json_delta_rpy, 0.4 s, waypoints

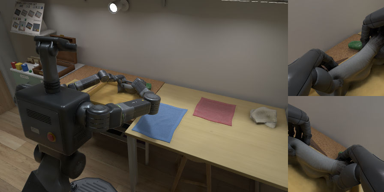R 732 -58 813, 30 27 -91, 93 13 35, 9, tips 15 32 125, 21 56 125, 4 56 125, -13 51 122, -28 52 109. L 732 57 812, 29 -28 -91, -93 14 -34, 14, tips 15 -30 125, 21 -59 126, 4 -59 126, -13 -54 122, -28 -54 109. Base. Camera -457 -681 1602, 76 36 -54, 43 -90 -1

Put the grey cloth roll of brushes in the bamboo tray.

{"right": {"position": {"x": -4.6, "y": 0.0, "z": -8.6}, "rotation": {"roll": 0.0, "pitch": -1.3, "yaw": 0.1}, "grip": 0.06, "thumb": {"thumb_x": 0.0, "thumb_y": 3.2, "thumb_z": -1.3}, "index": {"index_x": -0.1, "index_y": -0.7, "index_z": 0.5}, "middle": {"middle_x": 0.0, "middle_y": 0.6, "middle_z": -0.1}, "ring": {"ring_x": 0.2, "ring_y": -0.4, "ring_z": -0.3}, "little": {"little_x": 0.4, "little_y": 0.5, "little_z": -0.2}}, "left": {"position": {"x": -5.2, "y": -0.1, "z": -8.4}, "rotation": {"roll": 0.3, "pitch": -1.4, "yaw": 0.0}, "grip": 0.00, "thumb": {"thumb_x": -0.3, "thumb_y": -5.3, "thumb_z": -1.3}, "index": {"index_x": -0.1, "index_y": 1.5, "index_z": -0.4}, "middle": {"middle_x": 0.1, "middle_y": 1.3, "middle_z": -0.5}, "ring": {"ring_x": 0.4, "ring_y": 1.0, "ring_z": -0.5}, "little": {"little_x": 0.1, "little_y": -0.4, "little_z": 0.0}}, "base": {"forward": 0.0, "left": 0.2, "turn_left": 0.0}}
